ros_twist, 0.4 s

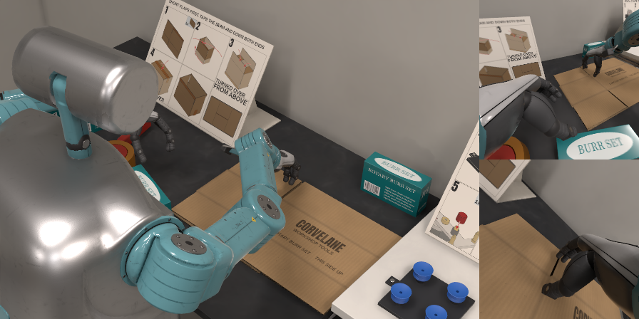R 615 82 829, 1 0 -100, 100 7 1, 63, tips 15 8 124, 21 86 125, 4 86 125. L 422 309 911, -9 -60 -79, -99 0 11, 68, tips 15 -6 125, 21 -88 125, 4 -89 125. Base. Camera -334 -808 1984, 52 57 -64, 73 -68 0

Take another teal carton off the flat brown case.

right_twist: {linear: {x: 0.000, y: 0.000, z: 0.000}, angular: {x: 0.00, y: 0.00, z: 0.00}}
right_gripper: {position: 0.063}
right_thumb: {thumb_x: 0.000, thumb_y: 0.000, thumb_z: 0.000}
right_index: {index_x: 0.000, index_y: 0.000, index_z: 0.000}
right_middle: {middle_x: 0.000, middle_y: 0.000, middle_z: 0.000}
left_twist: {linear: {x: -0.155, y: -0.084, z: -0.014}, angular: {x: -0.33, y: -0.25, z: -0.40}}
left_gripper: {position: 0.068}
left_thumb: {thumb_x: 0.000, thumb_y: 0.000, thumb_z: 0.000}
left_index: {index_x: 0.000, index_y: 0.000, index_z: 0.000}
left_middle: {middle_x: 0.000, middle_y: 0.000, middle_z: 0.000}
cmd_vel: {linear: {x: 0.000, y: 0.000}, angular: {z: 0.000}}
